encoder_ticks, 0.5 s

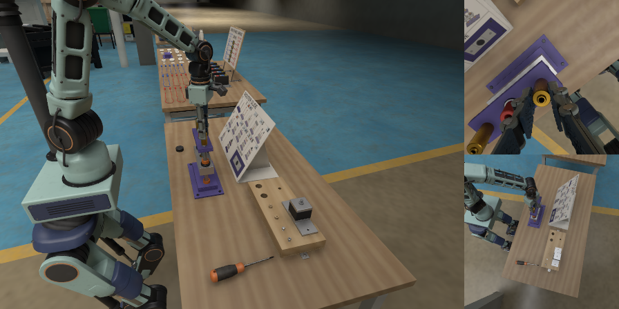R joints 28 13 50 118 -12 54 54, 403 111 262, 0 0 -100, -44 -90 0, 22. Torso joints 359. Base. Camera 278 -740 699, 22 82 -53, 96 -26 0
2369,2196,2614,3390,1911,2665,2661,22,359,0,0,2048

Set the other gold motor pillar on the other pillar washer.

2253,2176,2481,3387,1954,2663,3348,11,359,0,0,2048
